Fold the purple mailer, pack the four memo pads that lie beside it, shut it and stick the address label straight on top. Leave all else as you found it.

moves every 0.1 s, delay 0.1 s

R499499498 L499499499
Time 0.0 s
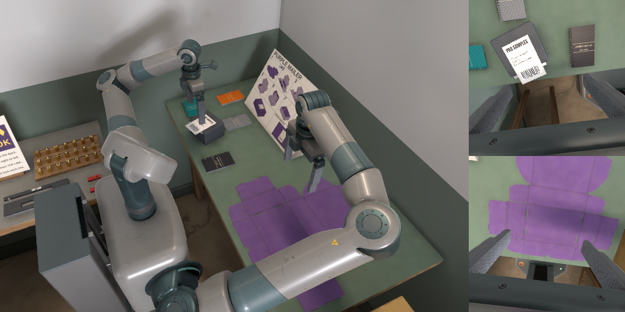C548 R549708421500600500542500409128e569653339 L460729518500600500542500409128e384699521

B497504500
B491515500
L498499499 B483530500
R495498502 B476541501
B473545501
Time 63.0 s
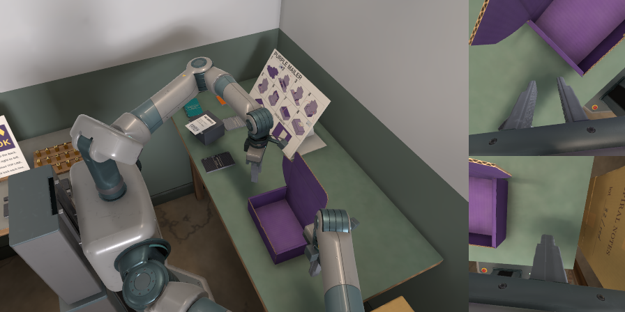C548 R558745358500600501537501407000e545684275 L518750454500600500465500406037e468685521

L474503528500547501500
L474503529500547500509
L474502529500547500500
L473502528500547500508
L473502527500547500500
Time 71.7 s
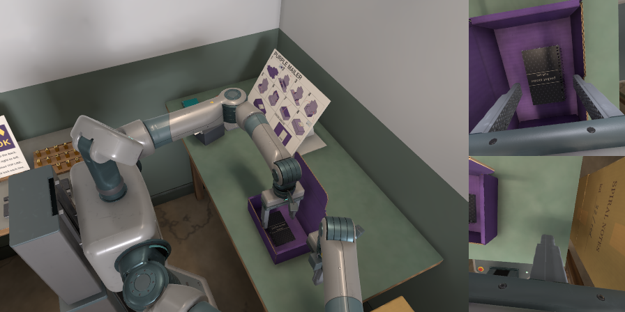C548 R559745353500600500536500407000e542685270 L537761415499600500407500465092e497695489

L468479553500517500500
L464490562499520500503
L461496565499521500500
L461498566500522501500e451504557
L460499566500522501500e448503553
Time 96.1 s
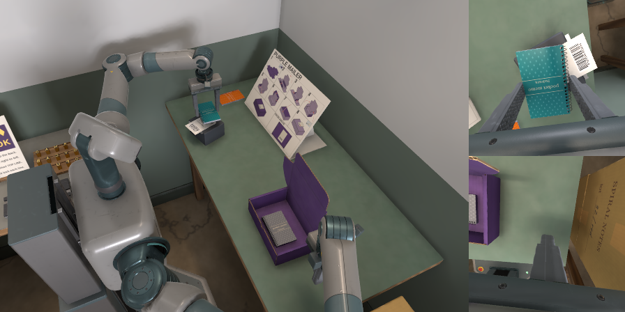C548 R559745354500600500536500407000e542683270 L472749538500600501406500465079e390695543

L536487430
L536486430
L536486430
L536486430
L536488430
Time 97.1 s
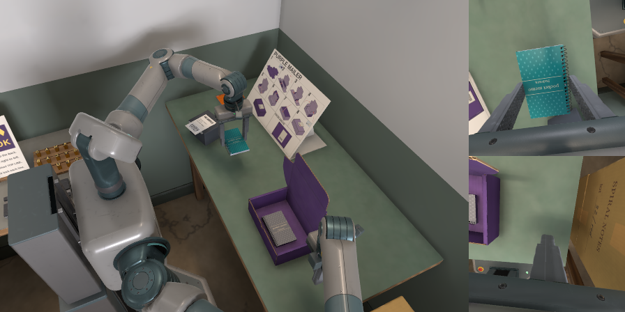C548 R559745354500600500536500407000e542682270 L499741488499600501406500465079e434687539

L535513430
L535515431e568503462
L534516431e565504459
L534516431e563505455
L534516431e560505452
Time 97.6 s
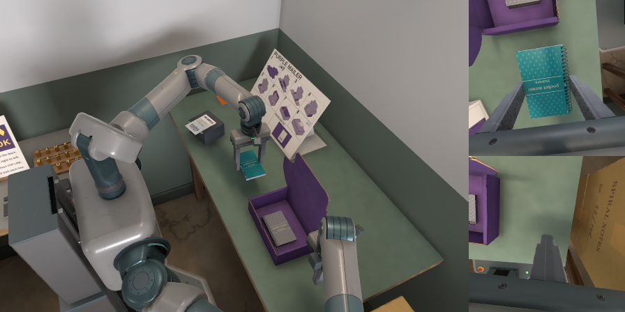C548 R559745353500600500536500407000e542682270 L515747459499600500406499465079e466688523

L534514430
L533511430
L532508429
L531505429
L528503432
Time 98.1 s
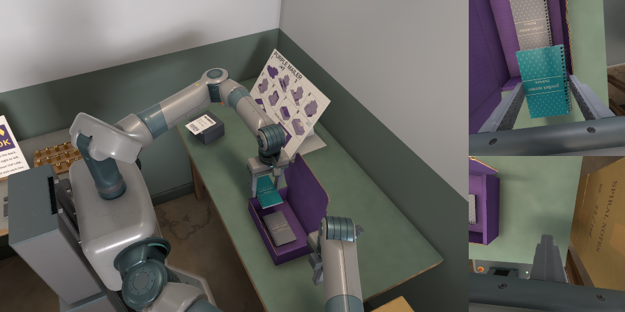C548 R559745353500600500536500407000e542682270 L528752435499600500406499465079e484689507

L525502439
L517501457
hold
hold
L500499498500499499500
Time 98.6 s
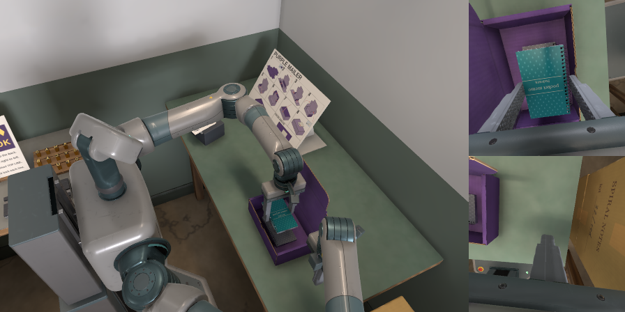C548 R559745353500600500536500407000e542682270 L537753414499600500406499465079e497690488

L499499500
hold
hold
L501514501
L503529502e501518500
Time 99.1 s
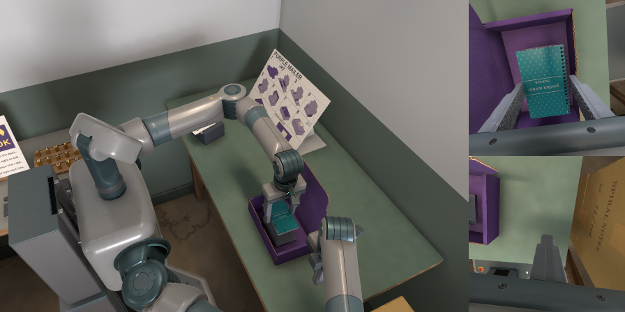C548 R559745353500600500536500407000e542682270 L537753413500600501407500464079e497690488

L503545502e501527501
L502549502e500528501
L500544501
L499532501
L499519500
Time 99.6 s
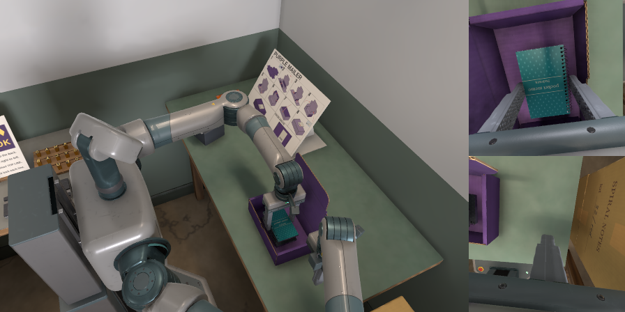C548 R559745353500600500536500407000e542683270 L539768414499600501407500464079e498698487

L498509500499500499513
hold
hold
L499499501500500500500
L499496501
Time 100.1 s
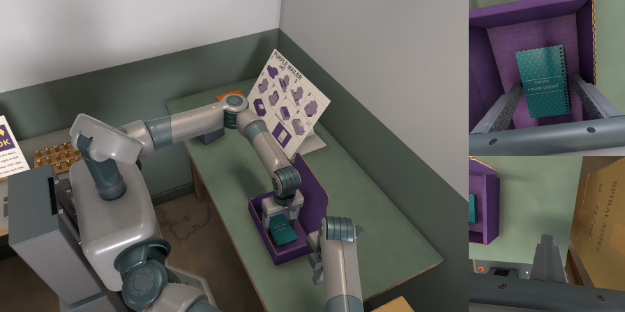C548 R559745353500600500536500407000e542683270 L539773413500600500407500464092e497701488

L498482501
L497466501
L494449503500499500500
L491441510500497500500
L483450527500493500500
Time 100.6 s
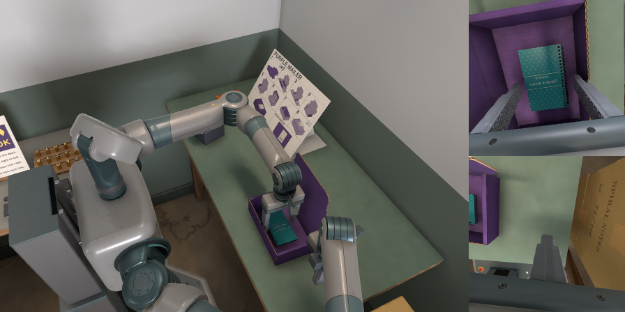C548 R559745353500600500536500407000e542683270 L538765414500600500407500464092e497697488

L475465544500488500500e474480541
L468480558500485500500e464486553
L465486565500483500503e458492557
L464489567500483501500e454494556
L464489567500483501500
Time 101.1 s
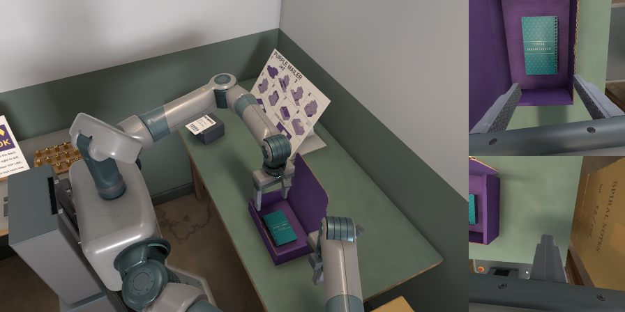C548 R559745353500600500536500407000e542682270 L530751429501600500413501451095e487688503

L464489567500482501500
L464489567500482501500
L464490567500482500500
L464490567500482500500
L464490567501483501500
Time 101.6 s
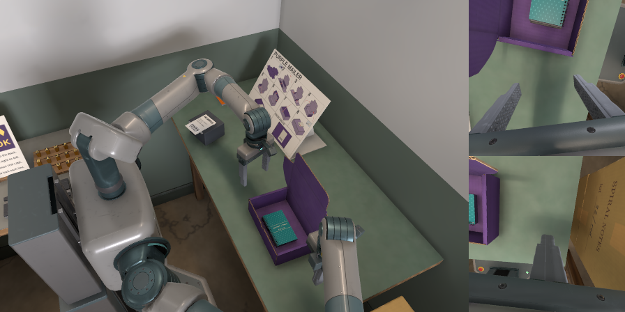C548 R559745353500600500536500407000e542682270 L516748454501600500427500432095e466687523

L464489567501482501503e436498535
L465490567501482501500e435498531
L465490567500482500500e433498527
L466492568500482500500
L468494569500482501500
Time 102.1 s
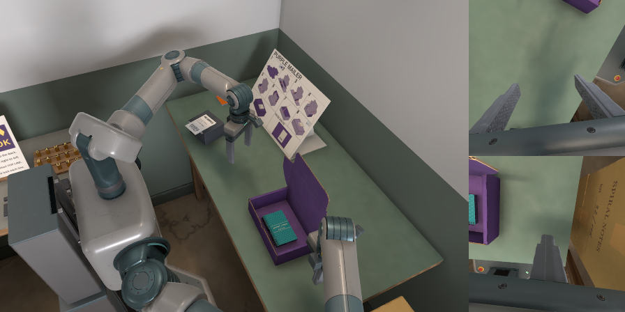C548 R559745353500600500536500407000e542682270 L503744480501600500445500417098e440687537

L473499571500482501500
L478503571501482501500
L484509572501482500500
L488512573501482500503
L491515573501482500500e467508504
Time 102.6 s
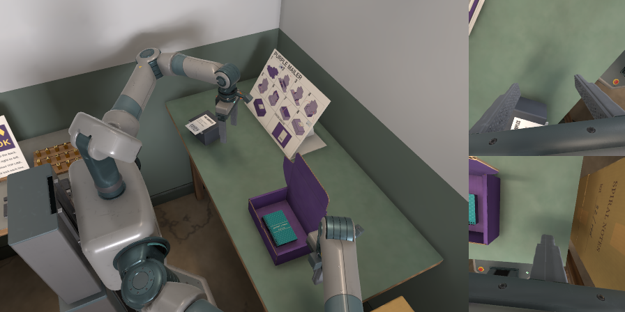C548 R559745354500600500536500407000e542682270 L493744507500600499466499406098e416690543

L492517573501482500500e472508503
Re502503502 L493518573501483500500e479506501
L493518573501483500500
L494518573501483500500
L494517573501482500500
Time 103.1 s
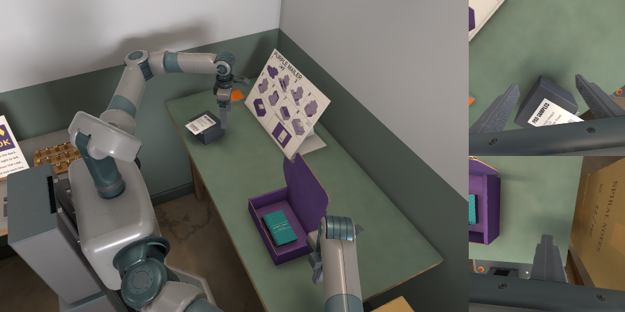C548 R559745354500600500536500407000e542683270 L489751538500600499491499400101e404693544

L494517573501482500500
L494517573502482499503
L495517573502482499500
Re501500502 L495518573502482500500e514503499
L495517573502482500500
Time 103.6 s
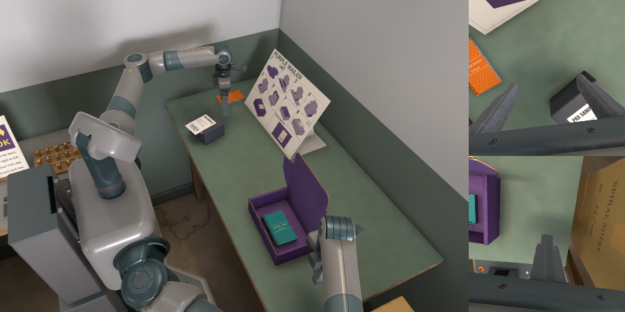C548 R559745354500600500536500407000e542683270 L487757563500600499513499401104e404696544

L495517573501483500500
L495517573502483500500
L496516569502483499500
L497512550502487499500
L499506529
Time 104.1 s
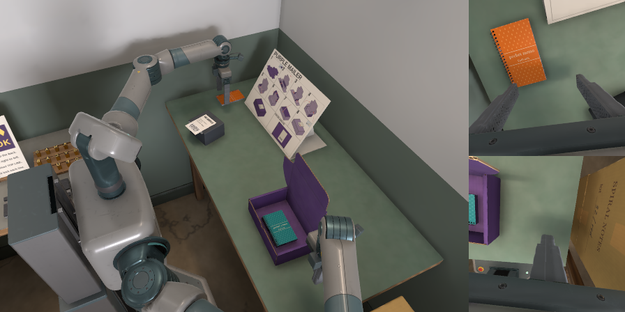C548 R559745354500600500536500407000e542683270 L484765591500600499535499406104e414697544

hold
hold
hold
hold
B501500500
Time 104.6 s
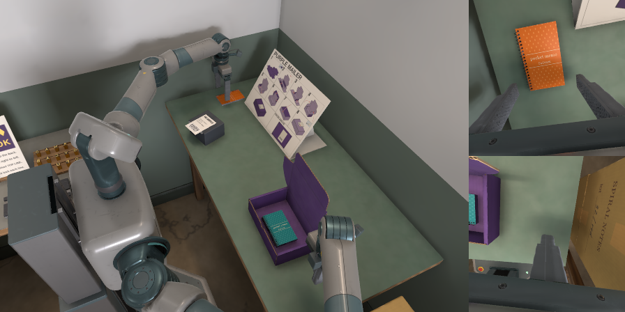C548 R559745354500600500536500407000e542683270 L484766599501600500542500409104e418698543

B508500500
B519501500
B528502499
B527502499
B516501500
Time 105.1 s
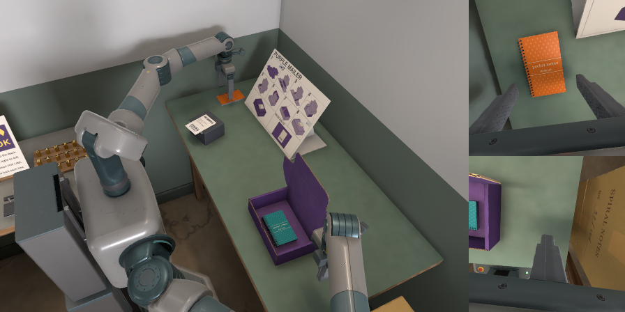C548 R564745356500600500536500407000e548683273 L489766601501600500541500409104e424698546

hold
hold
hold
hold
hold
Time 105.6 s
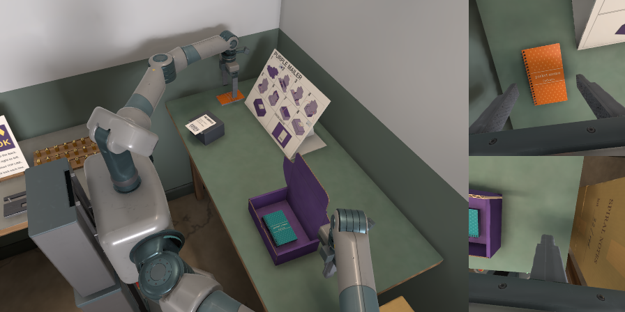C548 R567744358500600500536500407000e551683275 L492765603501600500542500409104e427698548

hold
hold
hold
hold
hold
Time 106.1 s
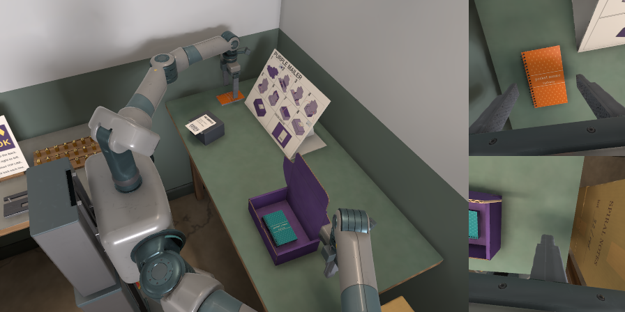C548 R568745358500600500536500407000e551683275 L493766604501600500541500409104e427698548

hold
L499513500500498500500
L498526500500496501500
L498533500
L499529500
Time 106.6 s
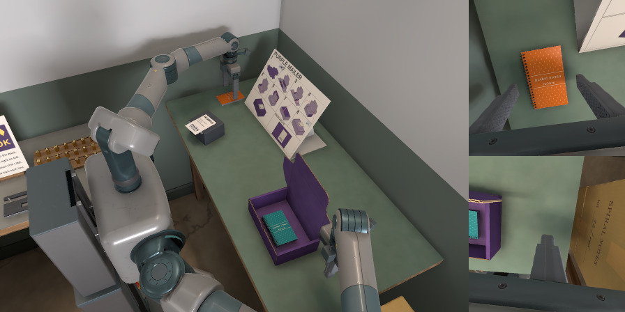C548 R568745358500600500536500407000e551683275 L493769604500600500543500410104e428700548

L499519500
hold
hold
hold
hold
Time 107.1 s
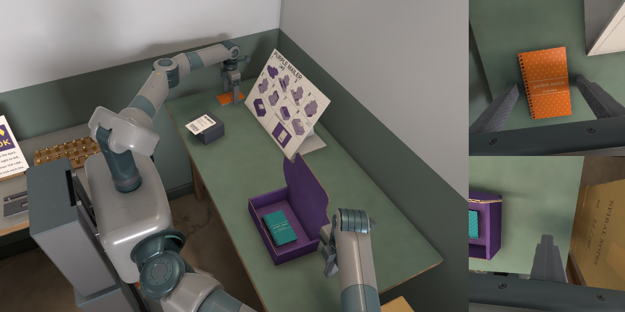C548 R568745358500600500536500407000e551683275 L493777604500600500545500411104e429703548

L499498499500500500465
hold
hold
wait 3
L499490498
L499474498
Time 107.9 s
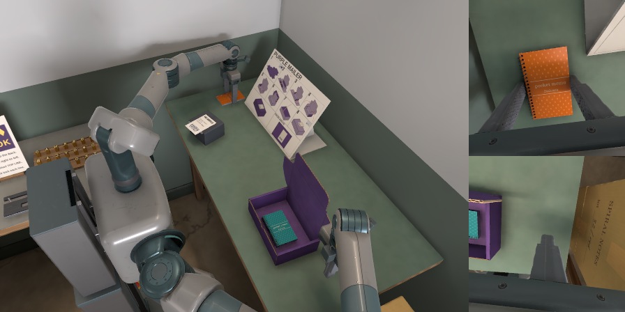C548 R568745358500600500536500407000e551683275 L493777604499600500545500410079e429703548

L500456494500499499500
L502442486500497499500
Re501499502 L505444469500493500500e485477502
L509458450500488500500
L511475435500484501500
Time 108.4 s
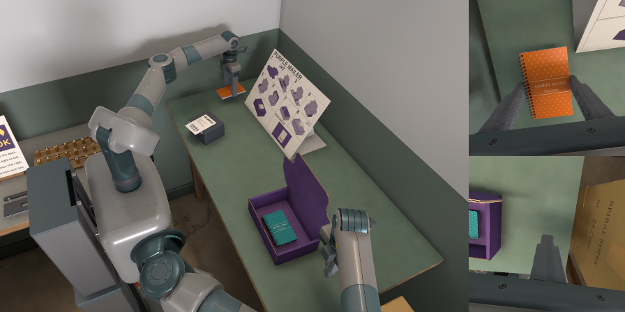C548 R568745359500600500536500407000e551683275 L493763601501600500547500412079e425698548

L512487426499481500500
L513493422499480500500
L513496420499480500500e491499500
L513497419499480500500
L514497419498480500500
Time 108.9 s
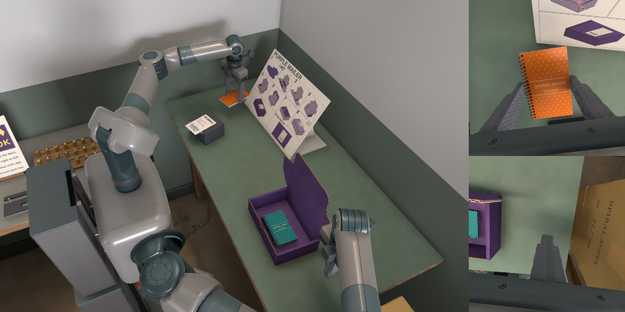C548 R568745358500600500536500407000e551683275 L499756575500600502566501425079e417696549

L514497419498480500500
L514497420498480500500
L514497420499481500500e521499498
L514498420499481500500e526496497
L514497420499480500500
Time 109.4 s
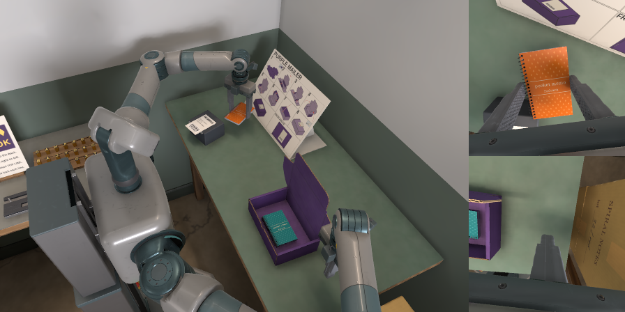C548 R568745358500600500536500407000e551683275 L505755545500600501583501445079e420695549

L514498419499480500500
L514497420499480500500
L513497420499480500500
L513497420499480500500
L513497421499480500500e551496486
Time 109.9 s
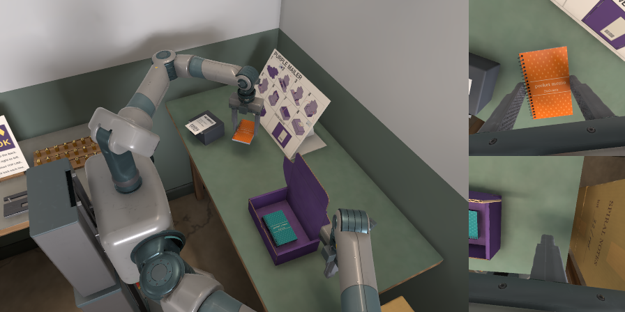C548 R568745358500600500536500407000e551683275 L511755515500600501595501469079e432694547

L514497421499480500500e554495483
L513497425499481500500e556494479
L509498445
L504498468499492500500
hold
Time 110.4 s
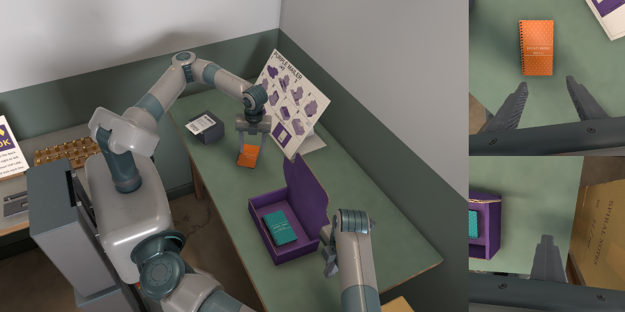C548 R568745358500600500536500407000e551683275 L517754486499600501600501493069e452692541

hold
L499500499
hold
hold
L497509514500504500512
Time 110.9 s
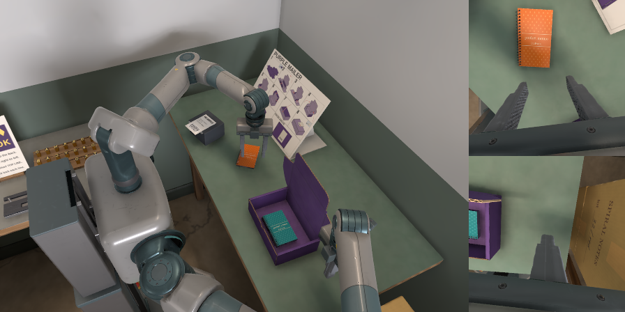C548 R568745358500600500536500407000e551683275 L517754483499600500600501496069e454692540

L494519529500508500529
L491530545500512500500
L490537552500515499506
L491544548500513499500
L493548537500511499500
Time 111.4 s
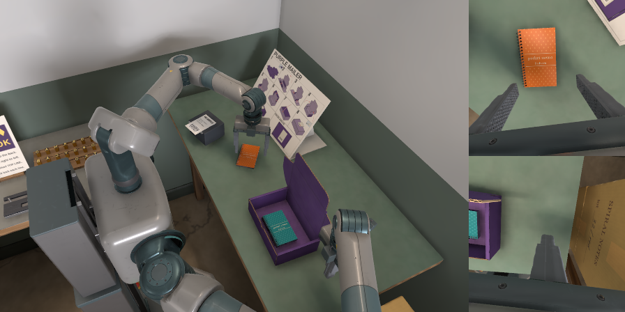C548 R568745358500600500536500407000e551683275 L515764498500600500598500482104e443698544

L495544523
L497534511
L498521504
L499510501
hold
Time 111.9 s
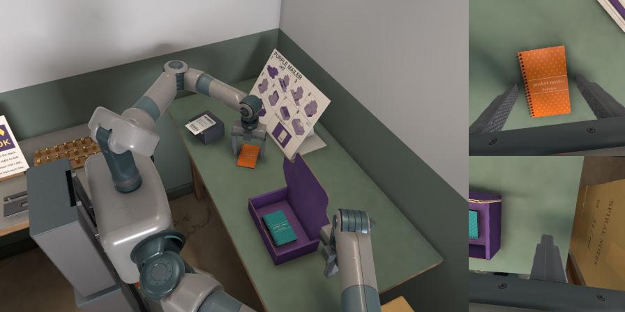C548 R568745358500600500536500407000e551683275 L514777504500600500597500477104e439704545

hold
hold
L499499500500500500464
hold
hold
hold
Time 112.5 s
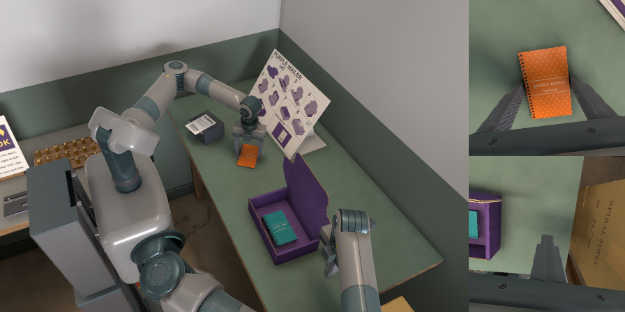C548 R568745358500600500536500407000e551683275 L514777504500600500597500477079e439705545

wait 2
L499490499e502493500
L499475499e502487500
L500458496500499500500e504478500
L501444489500497500500
L504444475500494500500
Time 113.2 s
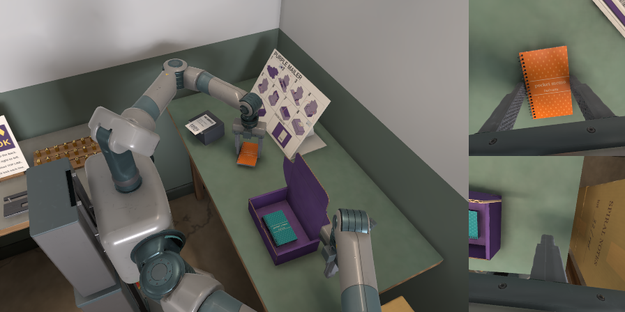C548 R568745358500600500536500407000e551682275 L514772504500600500597500477079e439702546

L507455456500489500500
L510471441500485500500
L511483431500482500500
L512489427500481500500e558492474
L512492426500481500500e560490469
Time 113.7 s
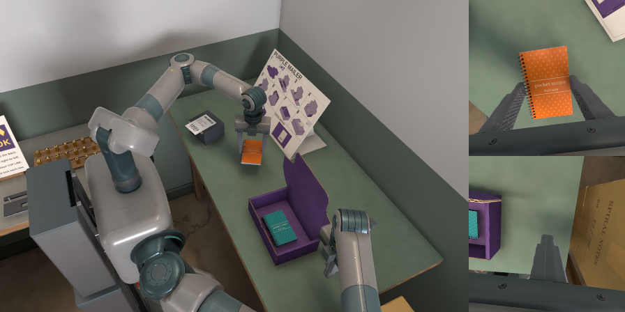C548 R568745358500600500536500407000e551683275 L517757488500600500600500491079e451694542

L512493425499481500500
L511493425499481500500
L510493434499483500500
L507495450499487500500
L505497466499491500500
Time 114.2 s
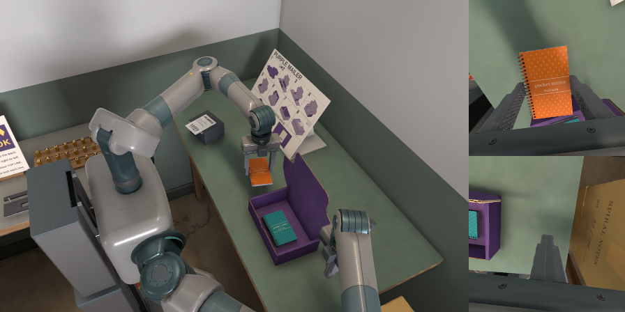C548 R568745358500600500536500407000e551683275 L522754460500600501599500516079e474690529

L503497476499494500500
L503497480500496500500e515485486
L503497481500496499500e512464484
L502498479500497500500e509436479
L501498479500496500500e505410469
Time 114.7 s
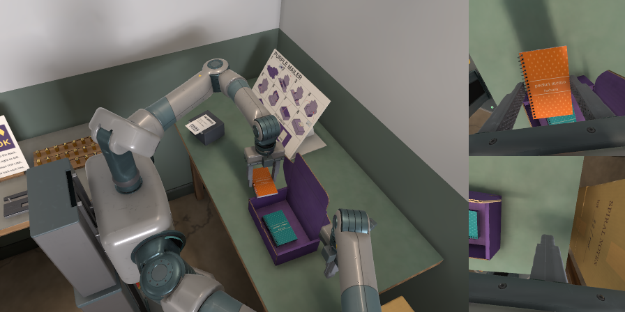C548 R568745358500600500536500407000e551683275 L524753449500600500597500525079e482686522

L504497473499495500500e507391447
L511496460499492499500e512384419
L519496448500492499500e519402403
L525497439500493499500e525433401
L527499437e526463411
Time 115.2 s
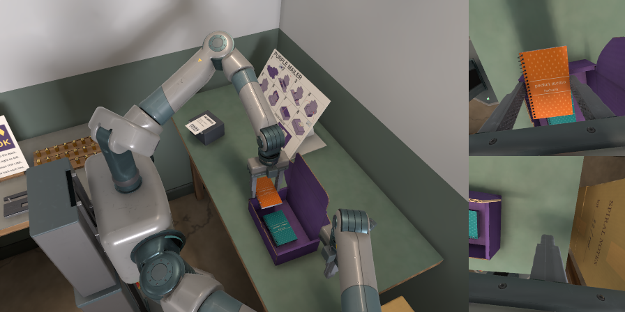C548 R568745358500600500536500407000e551683275 L527753436499600500595501532079e487648500

L526500439e526485426
L520501451
L512500468
hold
hold
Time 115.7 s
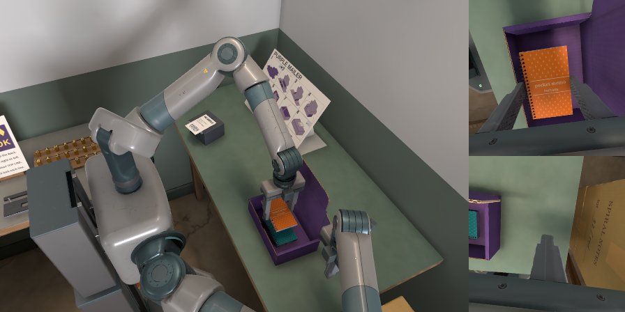C548 R568745358500600500536500407000e551683275 L537753415499600500593501536079e496639473

hold
hold
hold
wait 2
L498499502
hold
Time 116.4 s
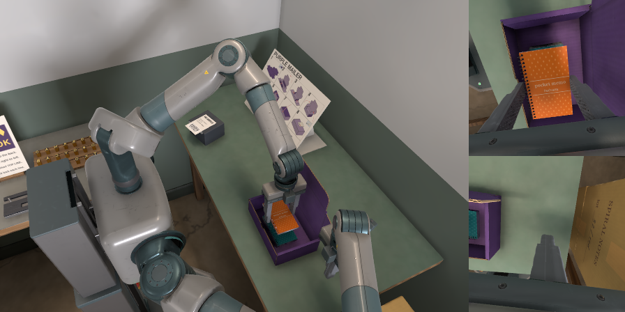C548 R568745358500600500536500407000e551683275 L538753413500600500594500535079e497639472

hold
hold
hold
L501513502
L503528502e512513491
L503541502e516516483
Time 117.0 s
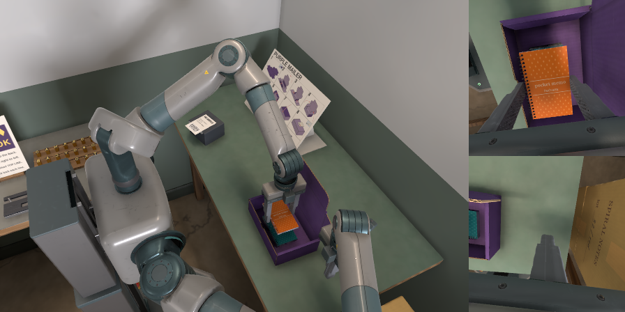C548 R568745358500600500536500407000e551683275 L538754413500600500594500535079e497639472

L501545501e516514477
L500539501e513512478
L499529501e510510483
L498517501500500499500
L498508501500500499513
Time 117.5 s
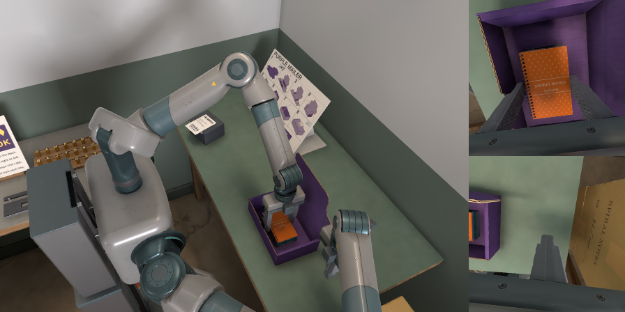C548 R568745358500600500536500407000e551683275 L539770414500600500594500535079e503644465

hold
L499500500
hold
L499497500
L498484500
L497468500500501500500
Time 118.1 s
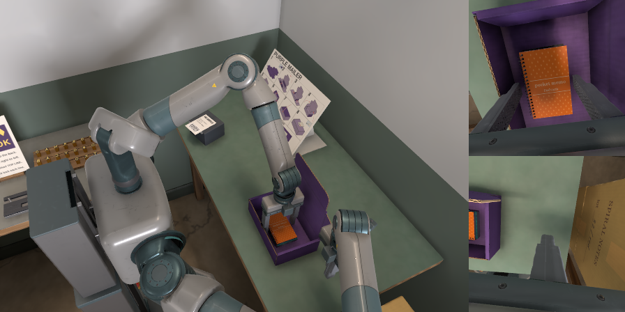C548 R568745358500600500536500407000e551682275 L539771414500600500593500535092e503644464

L495451500500504500497
L493442500500509500500
L490447501500520500496
L488457503500531500491e485490523
L487468504500539501500e490498524
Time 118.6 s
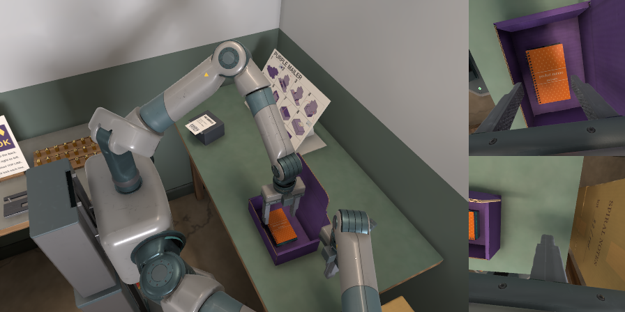C548 R568745358500600500536500407000e551682275 L537755414501600500596499528085e496636469

L486474504500543501495
L486477504500544501500
L486478504500544500494
L486478504500544500500
L486479504500544500495e495505520
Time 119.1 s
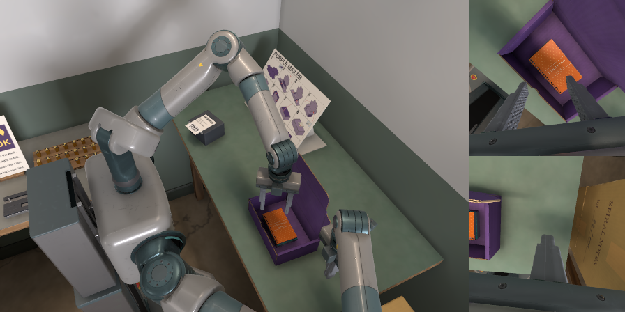C548 R568745358500600500536500407000e551683275 L532744415500600500597500474069e492636478

L486479504500544500500
L486479504500544500496
L486479504500543500500
L487480504500540500500
L490485503500529500500
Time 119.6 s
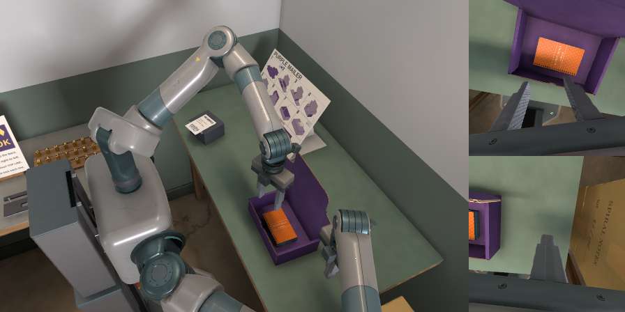C548 R568745358500600500536500407000e551682275 L527736416500600500566500425060e490638486

hold
hold
hold
hold
hold
